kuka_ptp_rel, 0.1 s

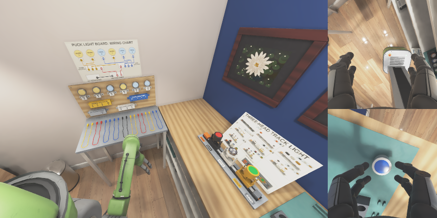R joints 99 9 53 39 136 125 -103, 3 -691 79, 0 -1 -100, -77 64 0, 58, tips 19 -37 146, 18 37 147, -18 37 147, -18 -37 146. L joints 8 -26 48 94 67 -156 148, 390 243 78, 0 0 -100, 0 -100 0, 126, tips 18 74 147, 18 -74 147, -18 -74 147, -18 74 147. Torso joints 775. Base. Camera 115 17 795, 77 17 -62, 22 -98 0

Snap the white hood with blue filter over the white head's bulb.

R: PTP_REL {A1 -0.09, A2 -0.30, A3 0.23, A4 0.16, A5 -0.09, A6 0.14, A7 0.01}
R: GRIP(58.2)
